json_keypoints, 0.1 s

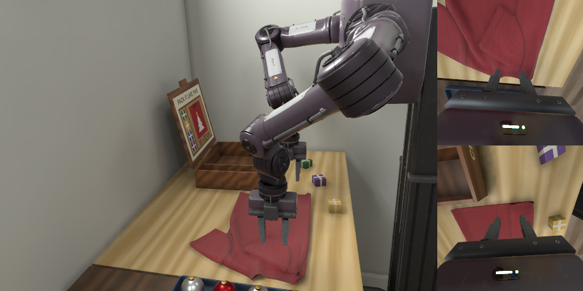R 284 -42 86, -1 0 -100, -100 0 1, 42. L 290 320 86, 0 0 -100, -100 0 0, 42. Base. Camera 185 1066 604, 28 -90 -33, -96 -27 -8
{"right": {"points": [284.5, -42.6, 205.7, 314.8, -42.1, 85.5, 252.7, -42.2, 85.9]}, "left": {"points": [290.8, 320.2, 206.4, 259.5, 319.5, 86.4, 321.5, 319.7, 86.3]}, "base": [0.0, 0.0, 0.000]}

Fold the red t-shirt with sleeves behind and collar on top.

{"right": {"points": [315.1, -40.7, 204.2, 345.5, -40.2, 84.0, 283.4, -40.2, 84.3]}, "left": {"points": [328.4, 307.9, 205.4, 297.1, 307.3, 85.5, 359.2, 307.3, 85.4]}, "base": [-0.1, -0.1, 0.000]}
